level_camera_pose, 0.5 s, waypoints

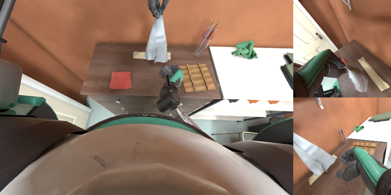R 96 396 312, -34 52 79, 92 -1 40, 34, tips 15 21 124, 21 71 125, 4 69 125, -12 70 121, -27 72 109. L 44 212 441, 2 98 18, 99 1 -14, 0, tips 15 -37 126, 22 -49 125, 4 -48 125, -12 -47 122, -28 -49 109. Base. Head 6 66. Camera 720, 0 92 38, 100 0 0
R524599328466552579592499540034t500500500i500500500m500500500r500500500l500500500 L511553360502598518599501486000t500500500i500500500m500500500r500500500l500500500 B500500500 E500500

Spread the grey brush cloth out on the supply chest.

R518602334479550584597499524025t500506500i500493500m500498500r500497500l500497500 Lt502485495i499507498m500503498
